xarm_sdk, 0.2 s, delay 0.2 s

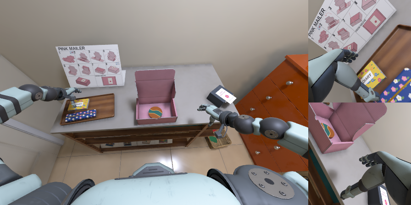R 380 -291 949, 16 7 -98, 93 33 17, 81, tips 13 -11 103, 18 87 105, 3 89 106, -11 90 102. L 572 442 920, 0 -1 -100, -100 -6 0, 81, tips 12 17 100, 17 -95 101, 3 -96 102, -11 -97 98. Base. Head -4 56. Camera 124 -5 1496, 56 -4 -83, -7 -100 0
right.set_servo_cartesian([380.3, -291.4, 949.4, 170.0, -0.4, 109.7])
right.set_gripper_position(850)
right.move_thumb(12.6, -10.5, 103.2)
right.move_index(17.7, 87.4, 104.8)
right.move_middle(3.4, 89.2, 105.5)
right.move_ring(-10.7, 90.0, 102.0)
left.set_servo_cartesian([572.4, 442.0, 919.6, 180.0, -0.6, -86.7])
left.set_gripper_position(850)
left.move_thumb(12.5, 16.9, 99.6)
left.move_index(17.4, -95.1, 100.8)
left.move_middle(3.4, -96.2, 102.2)
left.move_ring(-10.8, -96.6, 98.0)
base.move(0.0, 0.0, 0.0)
head.move(-4.0, 55.9)

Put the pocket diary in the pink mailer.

right.set_servo_cartesian([380.5, -291.4, 949.3, 169.9, -0.6, 109.8])
right.move_thumb(12.5, -10.4, 103.7)
right.move_index(17.7, 88.6, 104.6)
right.move_middle(3.4, 89.1, 105.5)
right.move_ring(-10.6, 90.0, 102.1)
left.set_servo_cartesian([601.0, 497.5, 894.5, 180.3, -0.5, -86.2])
left.move_thumb(12.4, 17.1, 99.5)
left.move_index(17.4, -95.3, 100.7)
left.move_ring(-10.8, -96.4, 98.1)
base.move(0.0, -0.1, 0.0)
